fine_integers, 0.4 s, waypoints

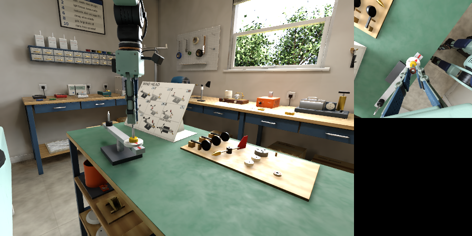R 377 203 177, -1 0 -100, -67 -75 1, 19. Base. Camera 122 -257 294, 68 70 -23, 72 -69 2
37746,20250,17711,29304,-11198,-110,1924,0,0,0

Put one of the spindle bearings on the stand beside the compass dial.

37758,20193,16748,29308,-11203,-92,963,-1,2,0
